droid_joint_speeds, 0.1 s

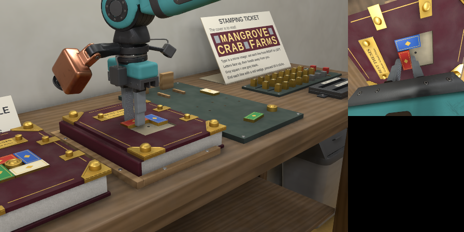R joints -20 9 98 0 73 -68, 694 230 47, 0 0 -100, -100 3 0, 27. Base. Camera 78 705 315, 68 -65 -32, -69 -72 -1

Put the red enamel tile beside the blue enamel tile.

[0.01, 0.00, 0.00, 0.00, 0.00, -0.01, 0.65, 0.000, 0.000, 0.00]
